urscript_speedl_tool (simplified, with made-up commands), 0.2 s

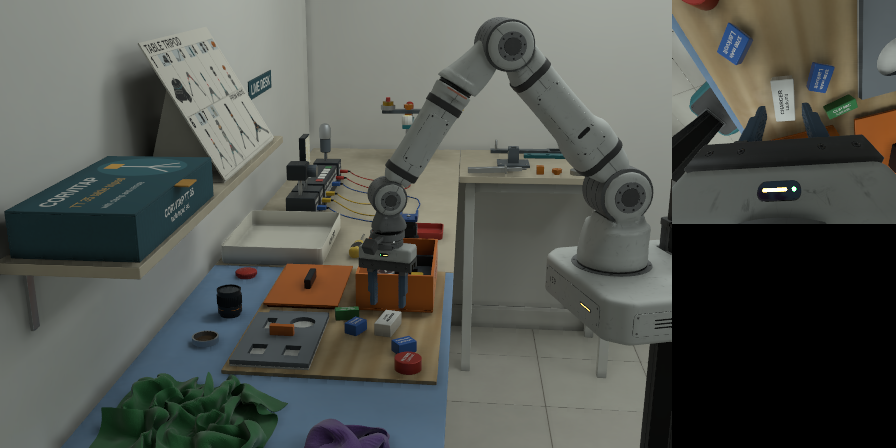R 94 666 1618, 0 100 0, -93 0 37, 50. Base. Camera 743, -1 29 96, 100 2 0

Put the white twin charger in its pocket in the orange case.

speedl(in_tool([0.003, -0.001, 0.005, 0.00, 0.00, 0.00]), a=5)
rq_move(138)
set_base([0.000, 0.000, 0.00])
